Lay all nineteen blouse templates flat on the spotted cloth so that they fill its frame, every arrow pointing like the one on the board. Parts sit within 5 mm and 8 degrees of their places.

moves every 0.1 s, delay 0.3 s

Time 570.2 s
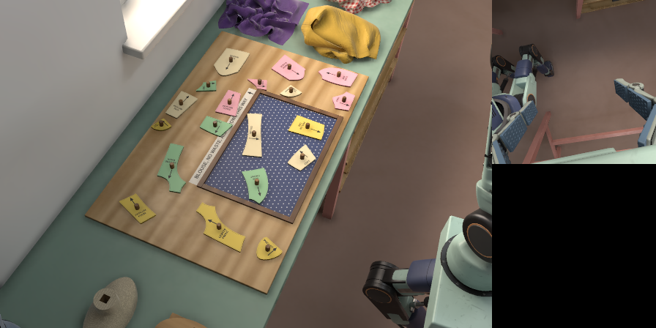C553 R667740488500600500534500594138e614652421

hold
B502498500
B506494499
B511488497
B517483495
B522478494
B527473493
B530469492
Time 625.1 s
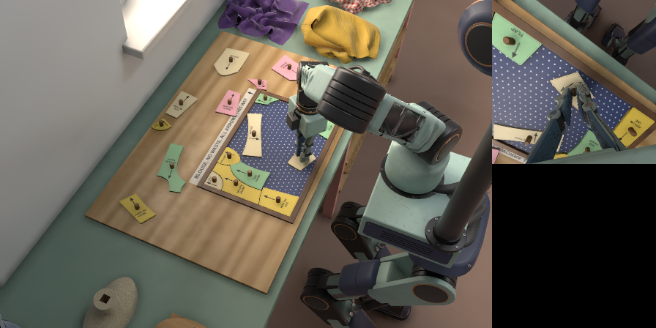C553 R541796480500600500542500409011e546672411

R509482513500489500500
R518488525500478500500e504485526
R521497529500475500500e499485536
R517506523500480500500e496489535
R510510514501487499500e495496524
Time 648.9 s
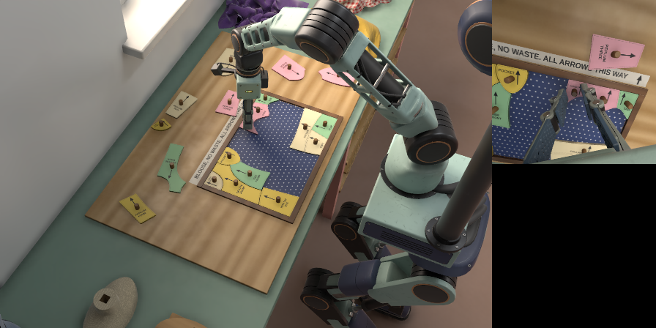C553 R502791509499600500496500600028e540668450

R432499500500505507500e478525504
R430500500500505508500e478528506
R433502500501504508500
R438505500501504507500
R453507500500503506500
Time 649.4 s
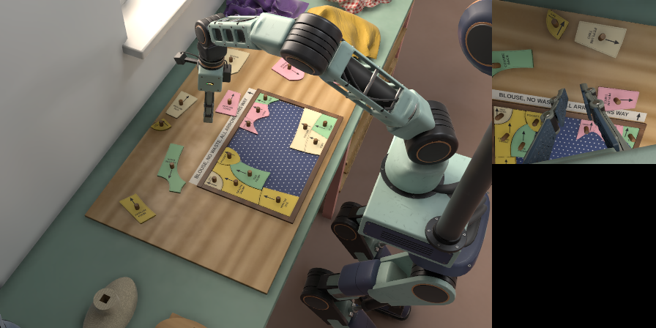C553 R470787509489599500504500600028e529681451

R471510500500502505500
R487508501
R495504501
hold
hold
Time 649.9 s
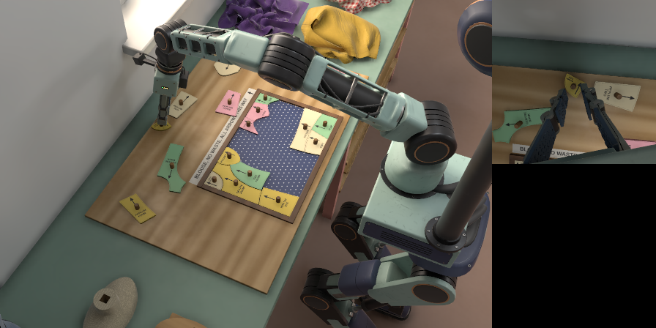C553 R445791509480598501509500600028e522693455

hold
R501506500
R501511500
R501511500
R500506500
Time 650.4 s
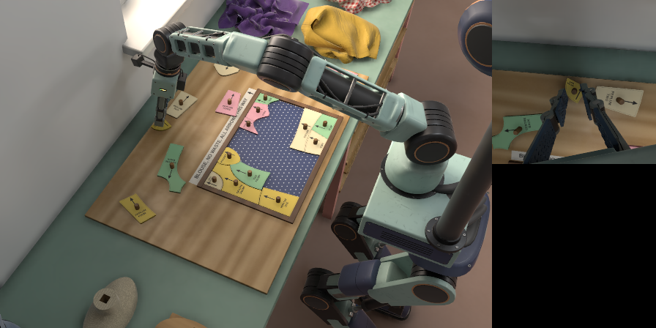C553 R444791510479598502509500600028e522693455

R500502500
hold
hold
R500500500500500500472
hold
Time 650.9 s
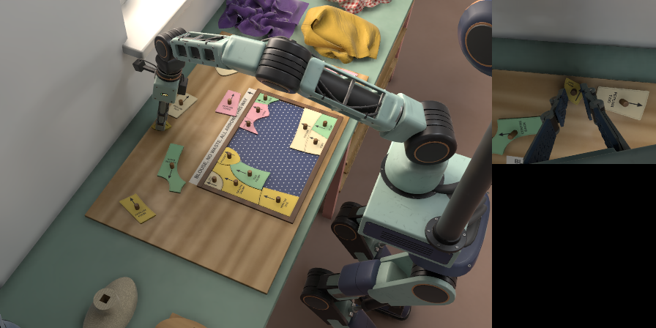C553 R445795509479598502509500600028e521694455

hold
hold
hold
hold
R500498500
R504490500500499500500
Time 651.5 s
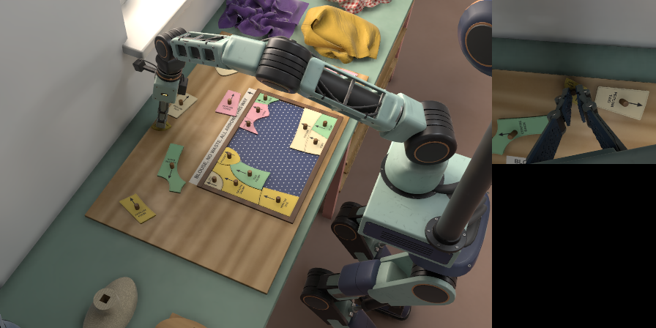C553 R445795510479598502509500600011e521694455

R510481499500498500500e507485493
R524479497500496500500
R537484494500493500500
R552492492500490499500
R563497491500488499500
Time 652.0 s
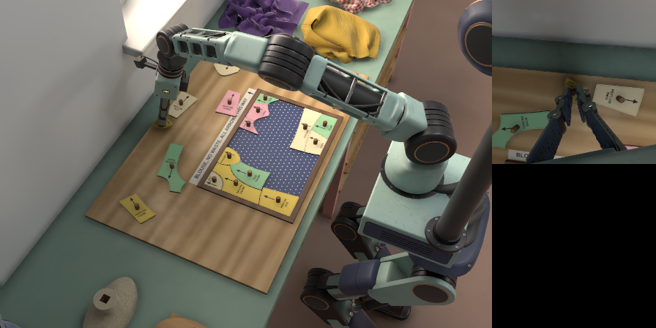C553 R448790509479598501507500600011e525687453

R567500490500487499500e534464499
R568501490499487499500e534468501
R562504491499488498500
R553507493500490498500
R538511495500493499500
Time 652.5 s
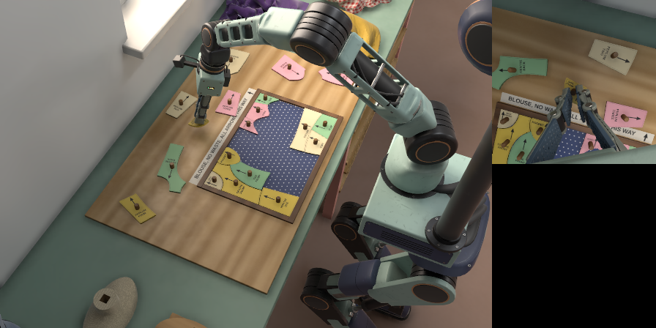C553 R479787504478598498486499599011e543666452

R523512497500496499500
R510510499500498499500
R503507500
R500504500
R500502500
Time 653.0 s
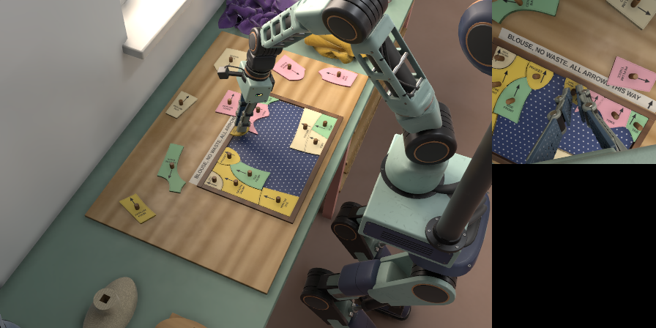C553 R501791501479598495473500596011e551660455

R500501500
hold
hold
hold
R500504500
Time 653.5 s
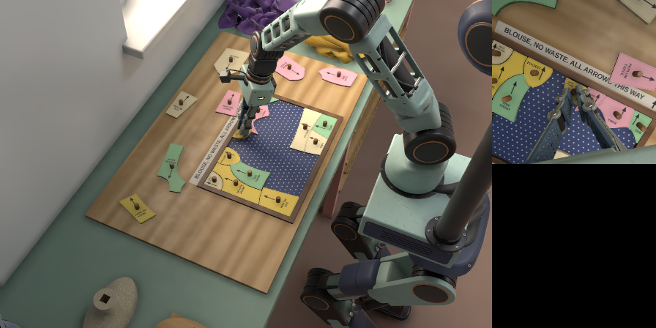C553 R501793501480598495472500596011e550661455

R499507500
R499505501
R499502502
hold
hold
hold
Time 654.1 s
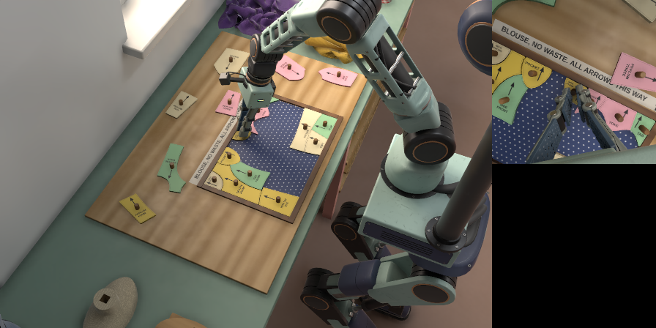C553 R501795501480598495472500596011e549662456

R500500501500500500517
hold
R500500500
hold
hold
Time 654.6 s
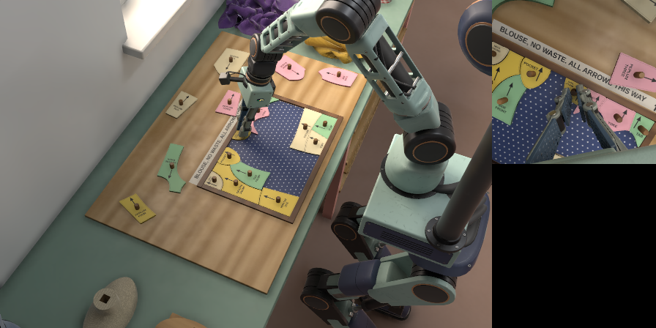C553 R501795502480598495472500596022e549662457

hold
R500495500
R499486499
R494481495500501500500
R487483487500502499500
R476489477501504497500e494503475
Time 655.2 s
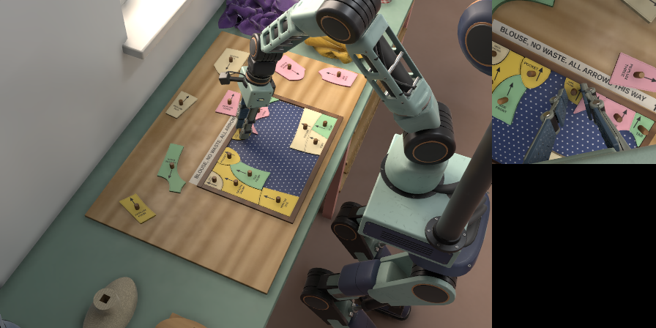C553 R501793502480598494472500596028e550661456

R464496467501506496500e485510468
R455500459501507496500e480515466
R452501456501508496500e478519465
R450500453501508496500e478523465
R450500453500508496500e478527468
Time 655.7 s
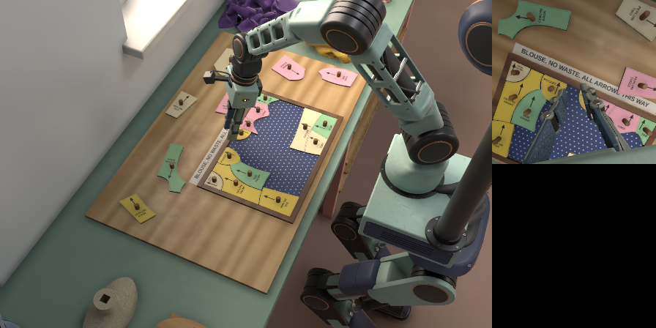C553 R488787490484599497479500598028e546663442

R451501454500508496500e477530473
R450501454500508496500e477533477
R450500454500508496500e476537482
R451500456500508497500e476540489
R455502459499507498500e476541496
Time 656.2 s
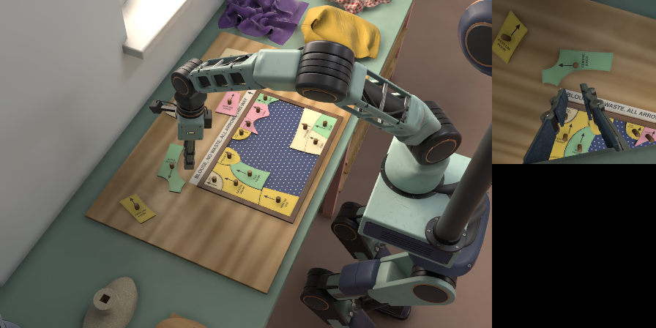C553 R461787464493600500494500600028e533679425

R462505465499506498500
R473507476499505499500
R484509487499503500500
R493508495
hold
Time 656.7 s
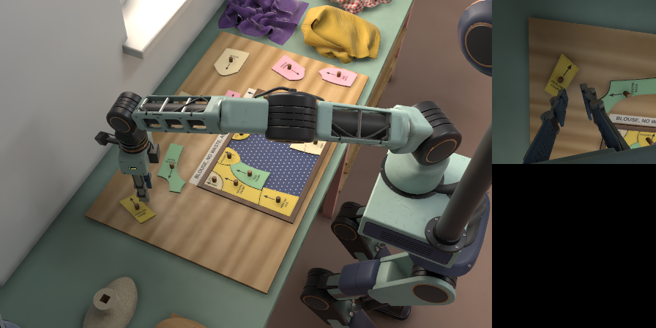C553 R438789443500600501507499600028e520701423

hold
hold
hold
R499506500
R499512500
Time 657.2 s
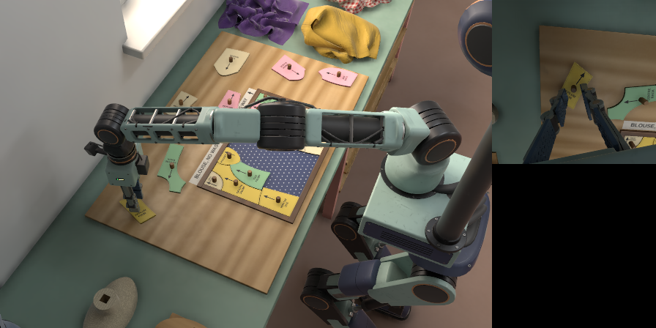C553 R435791440500600500509500600028e519704424

R500511501
R500506501
hold
hold
hold
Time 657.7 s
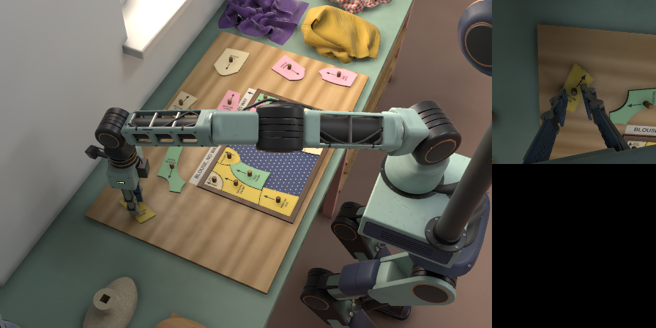C553 R435795441500600500509500600028e519705424

R500500500500500500472
hold
hold
hold
hold
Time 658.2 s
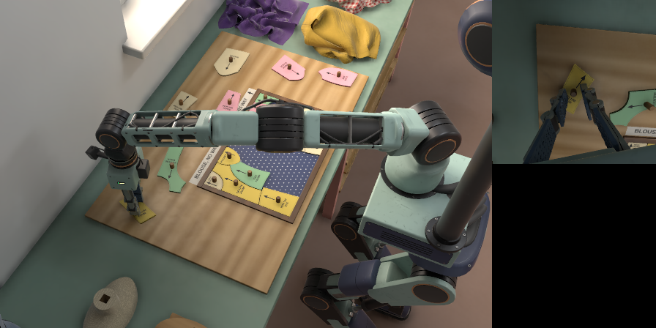C553 R435796441500600500509500600019e519706424

hold
R501498500
R503490501
R507481503500499500500
R518479508500497500500
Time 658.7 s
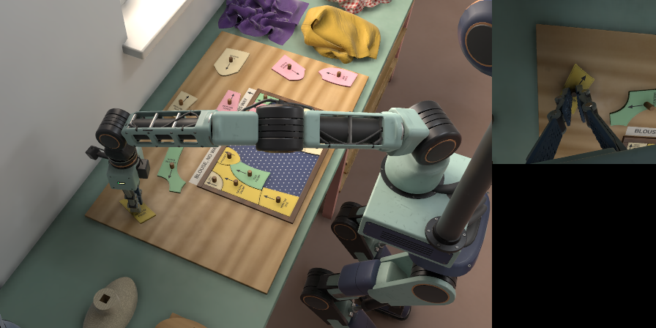C553 R435795441500600500509500600011e519705424

R531483512500495500500
R545491517500494499500e527459489
R556497521500492499500e530459490
R562500524500491499500
R564500525501491499500
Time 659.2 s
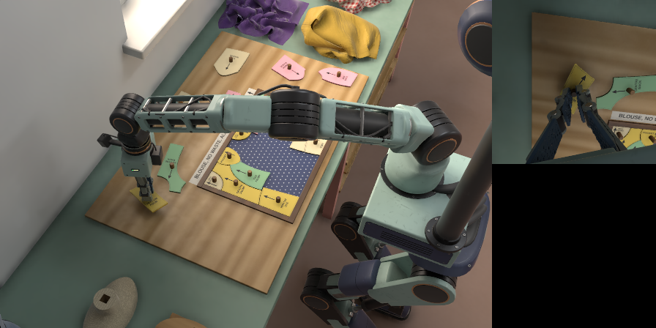C553 R448787446499600500503500600011e528689421

R563500525501491498500
R564500525501491498500
R564500525500491499500e531470513
R565500525500491499500
R564500525500492499500
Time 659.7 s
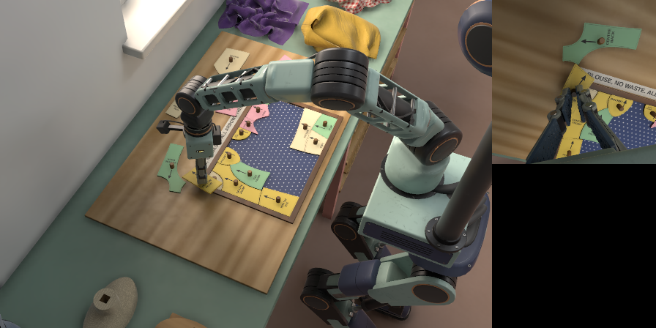C553 R482787459499600500485500599011e546667423

R563500526501492498500
R563500526501491498500
R562500525500491499500
R555502522500492499500
R544506518501494499500
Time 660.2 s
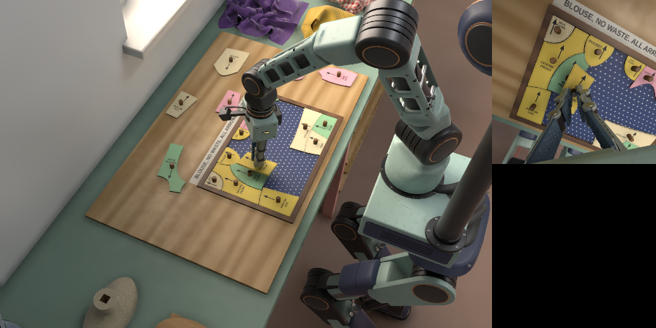C553 R517787472499600500468499595011e565653435

R531510513501496499500
R518511508501498499500
R508509504e489504499
R502506502500500499500e490504497
R500503501e494502499
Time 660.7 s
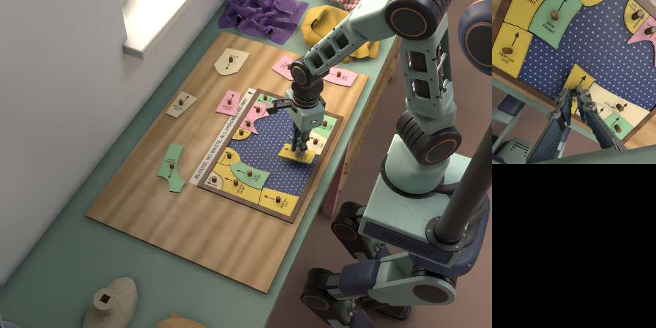C553 R539791480499600500459499591011e574649443

R499502501
hold
R500500500
hold
hold
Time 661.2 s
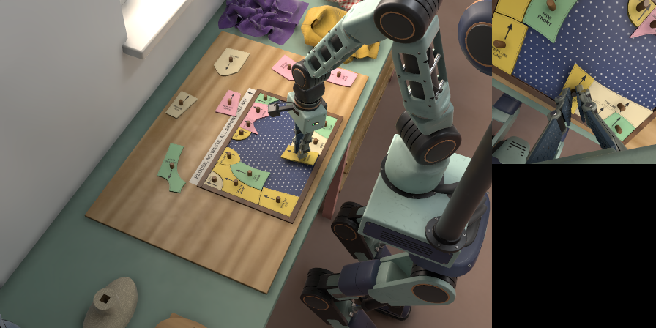C553 R539793481500600500459500591011e570650443

R500505500
R500509500500499500500
R501507500
R503503501
hold
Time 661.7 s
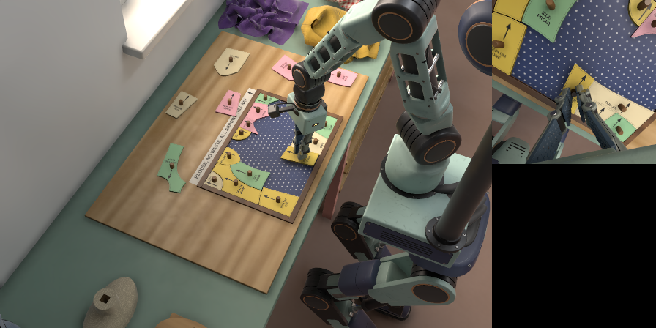C553 R539795481500600500458500591011e568651443

hold
hold
R500500500500500500517
hold
hold
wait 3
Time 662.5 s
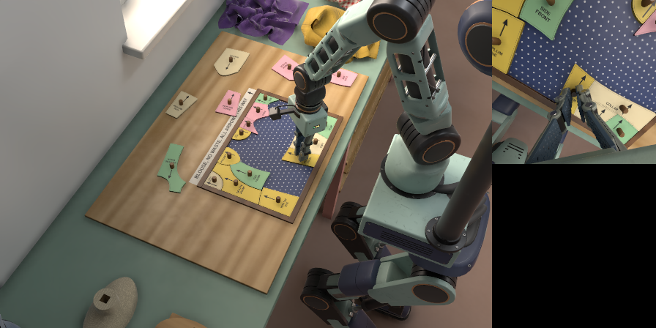C553 R540796481500600500458500591011e568651444

hold
hold
R500494500
R500485500
R500481501
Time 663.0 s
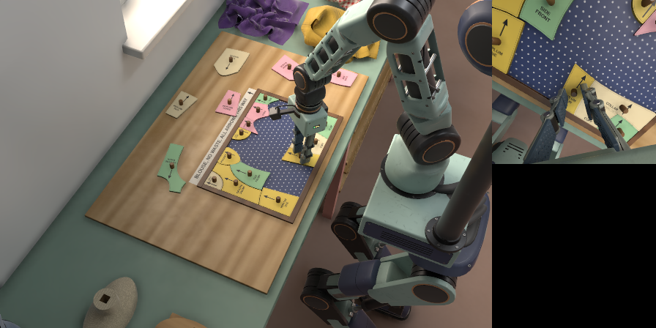C553 R540796481500600500458500591028e568651444

R500483503
R499489511
R498495522
R498499538
R497501553e467512515
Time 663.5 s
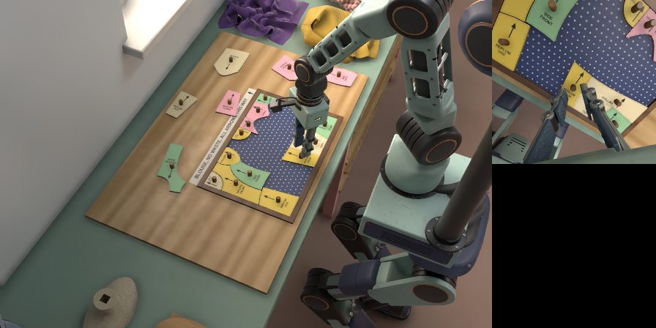C553 R540788482499600500458500591028e577648444

R497501562e463516522
R497500566e465518529
R497500567e469519534
R497500569e473522538
R497500567e478524539
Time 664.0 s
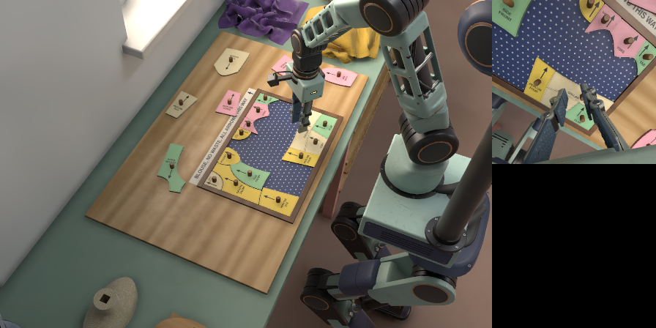C553 R539787508500600499458500591028e560655455

R497500568e482526541
R497500566e486527542
R497500562e490527540
R497502551
R498505538
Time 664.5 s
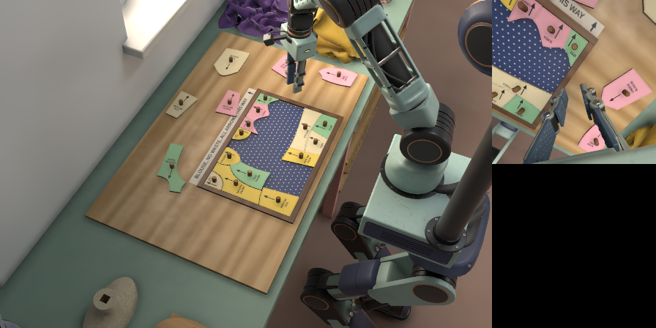C553 R537787546500600499458501591028e548669478

R499507523
R499509510
R499508503
hold
hold
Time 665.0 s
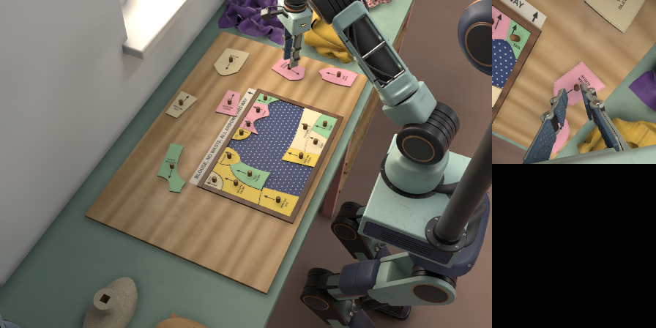C553 R536790567500600499458501591028e547679491

hold
hold
R500506500
R500512500
R500511500
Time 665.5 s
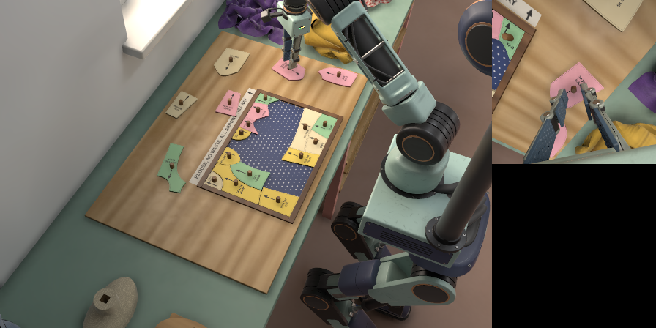C553 R536791567500600500458500591028e546679491

R500506500
hold
hold
hold
R500500500500500500472
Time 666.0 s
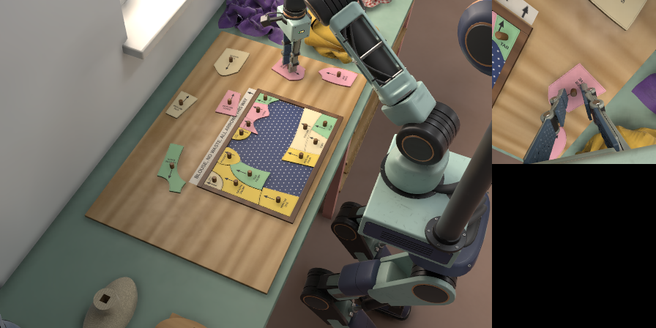C553 R536796567499600500458500591028e546681492

hold
hold
hold
hold
hold
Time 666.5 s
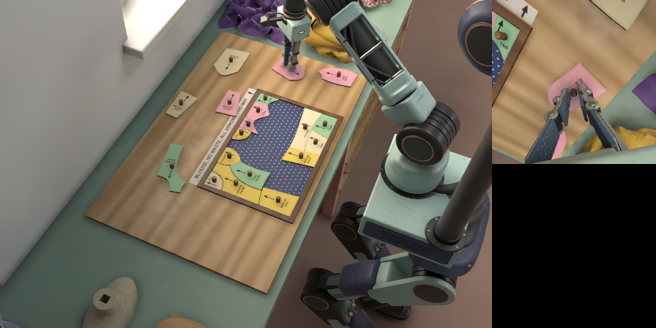C553 R536796567499600500458500591011e546681492

R500494499500502500500
R500485497500504500500
R499480493500512500500e498491487
R498481486500524500500e494492481
R497488479500536500500e491493476
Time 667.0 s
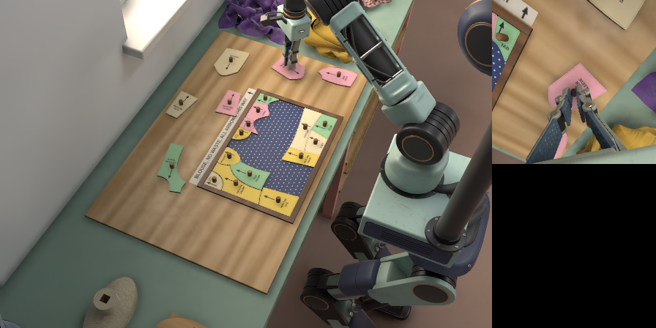C553 R536793567499600500461500592011e546679491

R497494473500546500500e488495473
R497499471499552499500e485498472
R497501470499554500500e484501471
R497501470499555500500e485502469
R497500470499555500500e486503469
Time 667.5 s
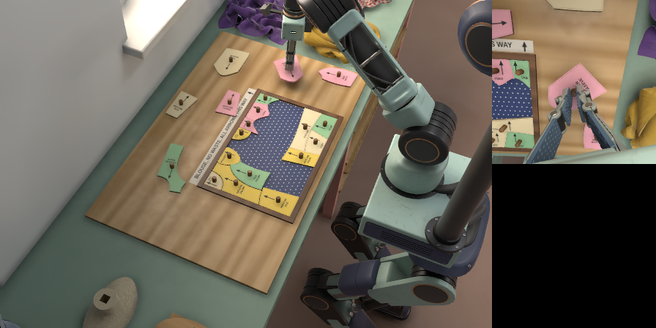C553 R535787555500600501531499595011e541675477

R497500470499555499500e486505468
R497500470500555499500e486507467
R497500470500555500500e487508467
R498500469500556500500e488509467
R498502472499553500500e488512470
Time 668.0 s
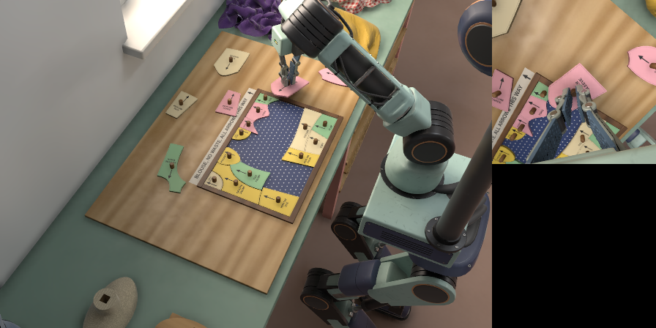C553 R533787538501600500598499521011e533677460

R498506475499547500500e489514474
R499510481500536500500e491513481
R499512487500524500500
R499511493499513500500
R500508497499505500500
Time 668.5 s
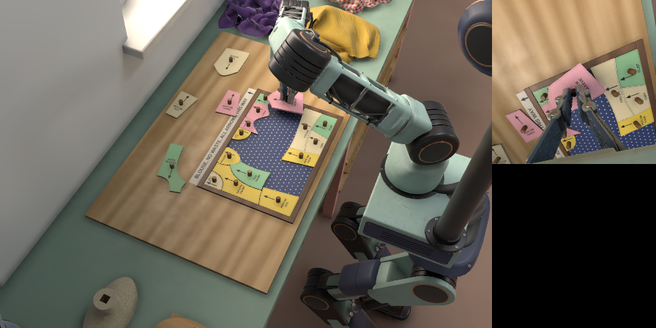C553 R532790524501600500577499436011e527684444

R500505500500501500500
R500503500
hold
hold
R500504500
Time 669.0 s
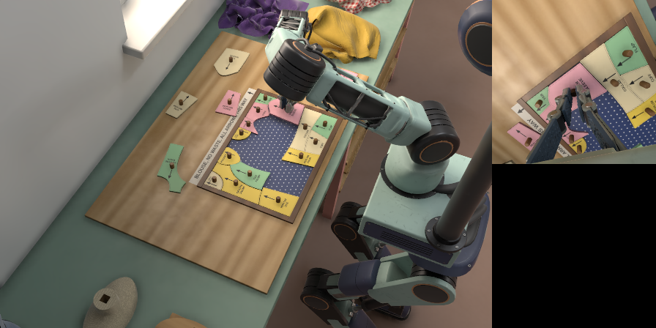C553 R532794522501600499568499427011e525686444

R500507500
R501505501
hold
R500500501
hold
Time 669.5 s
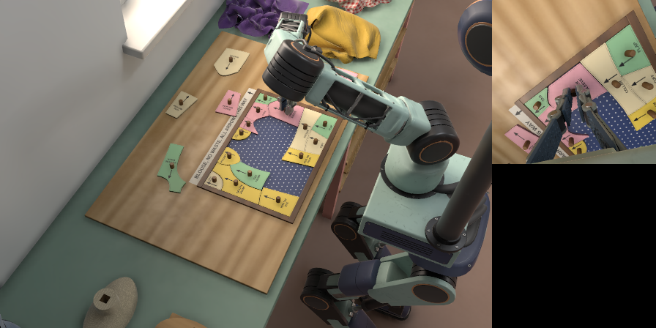C553 R532796522501600499568499427011e525687444

R500500500
hold
R500500500500500500517
hold
hold
hold
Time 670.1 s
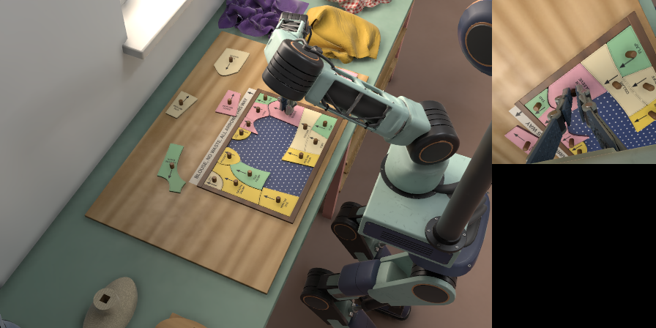C553 R532796522501600499568499427011e525687445

R500499500
R500490500
R500481500
R499480502500499500500
R496485505500497500500e502498500
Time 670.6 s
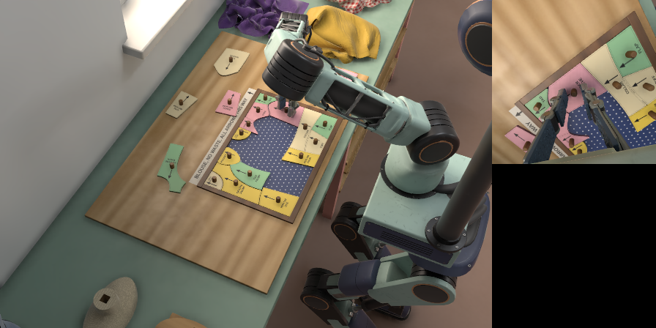C553 R532795522501600499568499427028e525686444

R488493515500491500500e497504510
R479498526500484500500e495507523
R469500540500477500500e494511536
R462500549500472500500e494516544
R459500553500469500500e496520549
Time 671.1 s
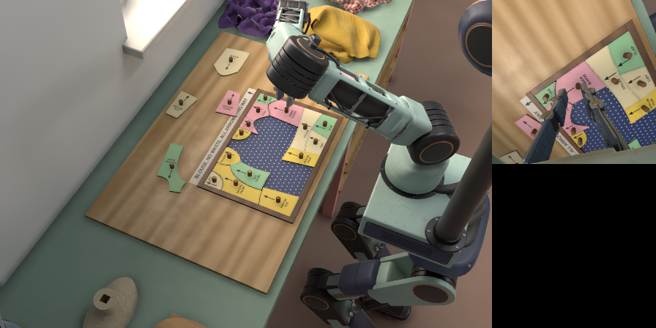C553 R528787527501600500575499434028e526685448

R459500553500468501500e500522550
R458500554500468502500e503525553
R459501553501469502500e507528555
R463504547501472502500e511530553
R471507538501478502500e512532546
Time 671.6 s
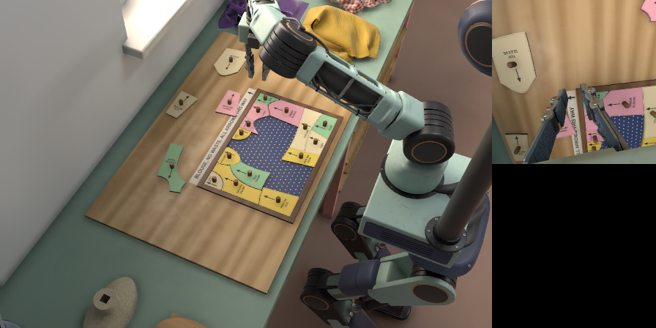C553 R508787554502600499599498483028e524697475

R481509525501485502500
R490510513501492501500
R495506504
hold
R499500500500500501500
